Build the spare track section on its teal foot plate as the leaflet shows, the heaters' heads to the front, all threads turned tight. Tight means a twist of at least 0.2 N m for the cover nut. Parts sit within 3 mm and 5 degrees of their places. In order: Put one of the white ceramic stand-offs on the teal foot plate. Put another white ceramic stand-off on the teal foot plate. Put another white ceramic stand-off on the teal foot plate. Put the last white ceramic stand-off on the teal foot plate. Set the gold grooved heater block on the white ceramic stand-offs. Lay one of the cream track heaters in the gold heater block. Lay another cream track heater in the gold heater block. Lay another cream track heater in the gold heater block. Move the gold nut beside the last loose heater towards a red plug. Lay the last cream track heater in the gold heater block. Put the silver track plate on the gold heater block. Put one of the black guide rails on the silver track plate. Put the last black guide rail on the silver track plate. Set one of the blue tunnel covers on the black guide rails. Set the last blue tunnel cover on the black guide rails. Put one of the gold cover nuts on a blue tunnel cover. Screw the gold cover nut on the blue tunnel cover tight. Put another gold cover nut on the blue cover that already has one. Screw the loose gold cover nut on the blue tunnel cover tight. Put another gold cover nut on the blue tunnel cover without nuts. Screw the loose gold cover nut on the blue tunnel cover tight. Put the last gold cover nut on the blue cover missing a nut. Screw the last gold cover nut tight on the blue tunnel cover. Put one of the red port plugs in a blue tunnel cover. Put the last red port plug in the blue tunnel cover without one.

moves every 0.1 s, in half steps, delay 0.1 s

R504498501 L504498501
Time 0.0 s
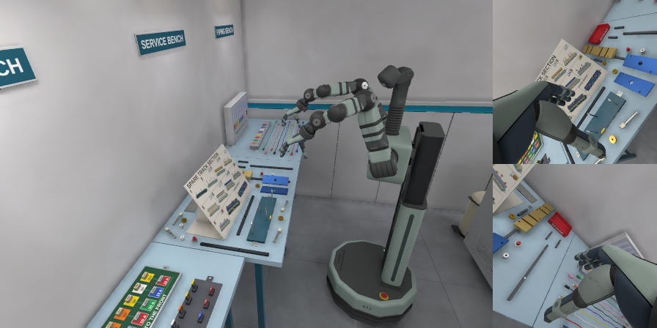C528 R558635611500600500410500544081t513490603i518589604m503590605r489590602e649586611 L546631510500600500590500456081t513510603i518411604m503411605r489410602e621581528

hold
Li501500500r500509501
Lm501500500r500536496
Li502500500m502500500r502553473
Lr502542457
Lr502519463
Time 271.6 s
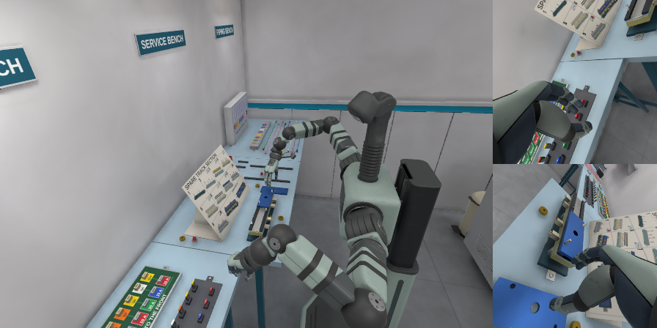C528 R525687546500600499445499417062t513502604i520577606m505577605r492534556e603625575 L487670389499600500575501434024t513479604i519443605m505443605r492466555e554638336

R516536536500452500500
R511550523499468502500
R508552514500484500500
R505542504
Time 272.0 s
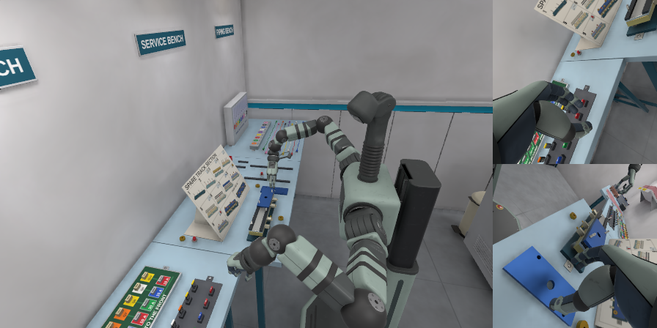C528 R527698554500600498473498404062t513502604i520577606m505577605r492534556e594623573 L486670389499600500575501434024t513479604i519443605m505443605r492466555e554638336

R503522499
R503506499
hold
hold
R502512501
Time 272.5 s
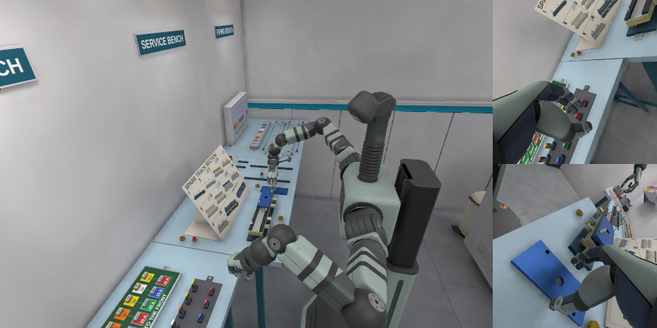C528 R527701554500600498474498404062t513502604i520577606m505577605r492534556e593624573 L486670389499600500575501434024t513479604i519443605m505443605r492466555e554638336

R502524501501500503500
R503530499
R503528499
R502516501
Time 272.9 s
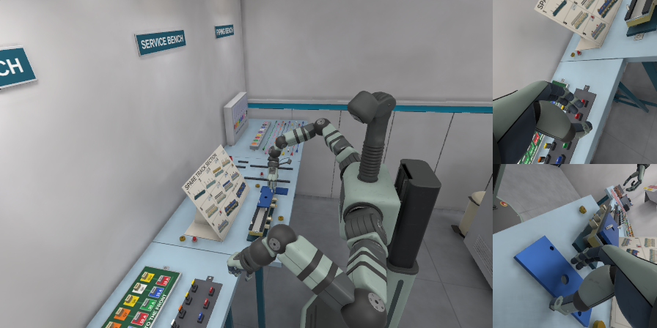C528 R527706554499600498474498404063t513501604i520577606m505576605r492534556e592626574 L486670389499600500575501434024t513479604i519443605m505443605r492466555e554638336

Rm500501500
Rt499501500
Rm500502501
Rt499503501i500499500m500498501
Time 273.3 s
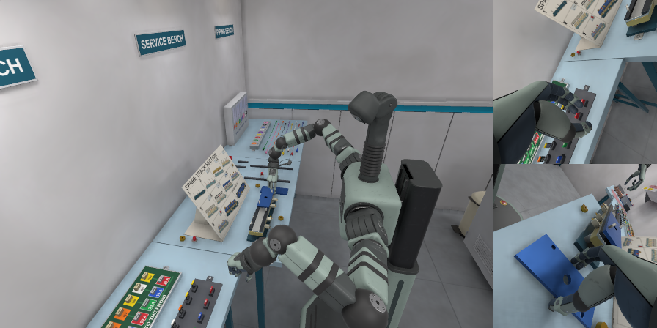C528 R527706554499600499474499404063t513500604i520577606m505576605r492534556e592627574 L487670388499600500575501434024t513479604i519443605m505443605r492466555e554638336

Rt499506501i500496500m500495501
Rt499506500
Rt499504500i500496500m500495500
Rt499505500i500496500
Rt499506500i500496500m500495500
Ri500495500m500495500
